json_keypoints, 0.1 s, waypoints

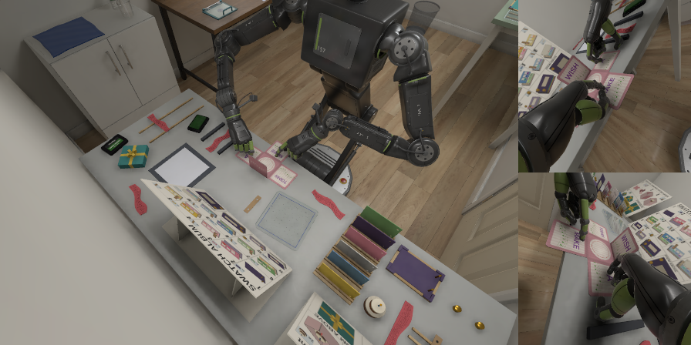R 466 -87 2, 5 13 -99, 35 92 15, 32, tips 15 15 108, 16 79 109, 6 44 75, -10 40 66, -22 39 60. L 360 69 2, 8 -5 -100, -83 54 -9, 0, tips 33 -78 95, 28 -112 121, 5 -40 64, -10 -37 58, -22 -38 54. Base. Camera 888 420 838, -38 -39 -84, -70 72 -3
{"right": {"points": [459.7, -102.8, 120.2, 457.1, -110.7, -2.3, 475.5, -62.5, 5.3], "thumb": [14.8, 14.6, 107.7], "index": [15.5, 79.3, 108.9], "middle": [6.1, 43.9, 74.5], "ring": [-9.8, 39.8, 66.0], "little": [-21.7, 38.9, 59.6]}, "left": {"points": [350.4, 75.3, 121.4, 351.3, 74.8, 1.0, 368.0, 63.9, 2.8], "thumb": [33.2, -78.0, 94.6], "index": [28.2, -111.7, 120.7], "middle": [5.4, -40.0, 63.8], "ring": [-10.0, -37.4, 58.2], "little": [-21.8, -37.5, 54.4]}, "base": [0.0, 0.0, 0.000]}

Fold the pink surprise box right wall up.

{"right": {"points": [459.3, -99.1, 116.6, 456.2, -107.0, -5.9, 474.7, -58.5, 1.7], "thumb": [15.3, 14.0, 108.2], "index": [15.8, 79.4, 109.5], "middle": [6.1, 43.9, 74.6], "ring": [-9.9, 40.0, 65.6], "little": [-21.4, 39.1, 59.3]}, "left": {"points": [353.2, 73.1, 115.8, 351.0, 75.8, -4.5, 367.7, 64.8, -3.4], "thumb": [32.8, -78.1, 95.4], "index": [28.8, -109.4, 122.0], "middle": [5.4, -39.8, 63.6], "ring": [-10.1, -37.4, 58.2], "little": [-21.0, -36.4, 55.1]}, "base": [-0.1, 0.5, 0.000]}
